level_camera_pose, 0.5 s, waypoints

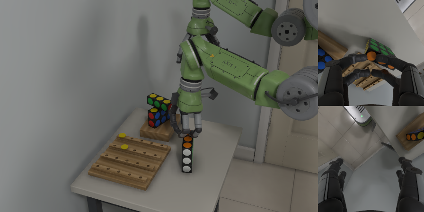R 132 552 1240, 0 100 0, -88 0 -48, 126, tips 18 -74 147, 18 74 147, -18 74 147, -18 -74 147. L 55 647 910, -13 99 -5, 34 0 -94, 16, tips 18 17 131, 18 -16 131, -18 -8 128, -18 9 128. Base. Camera 1518, -1 52 86, 100 2 0
R533638560500600500412500452126t500500500i500500500m500500500r500500500 L514662477487599495534500406016t500500500i500500500m500500500r500500500 B500500500

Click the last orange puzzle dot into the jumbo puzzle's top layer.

L514662477487599495534500406020t500502500i500498500m500498500r500502500
